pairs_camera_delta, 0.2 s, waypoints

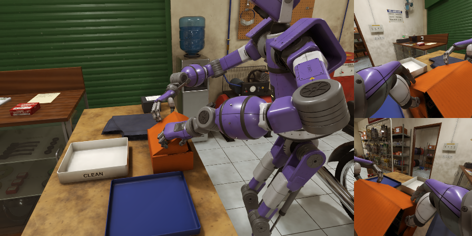R -51 2 1092, 12 98 -14, -87 3 -49, 45, tips 15 17 125, 21 77 126, 4 77 126, -13 77 122. L -11 86 891, -8 59 81, 98 19 -4, 39, tips 13 -20 124, 21 -73 125, 4 -76 125, -13 -71 122. Camera 1402, -3 -92 -40

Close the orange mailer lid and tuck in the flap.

R: position x=-3 y=-12 z=+16 rotation rx=+1.8 ry=-0.5 rz=-0.3 grip=+31 thumb thumb_x=+3 thumb_y=-20 thumb_z=-1 index index_x=+0 index_y=+16 index_z=+0 middle middle_x=-2 middle_y=+19 middle_z=+0 ring ring_x=+0 ring_y=+16 ring_z=+0 | L: position x=-13 y=-6 z=-21 rotation rx=-4.0 ry=+2.6 rz=-0.7 grip=+46 thumb thumb_x=+2 thumb_y=+26 thumb_z=+0 index index_x=+0 index_y=-27 index_z=+0 middle middle_x=+0 middle_y=-24 middle_z=+1 ring ring_x=+0 ring_y=-28 ring_z=+1
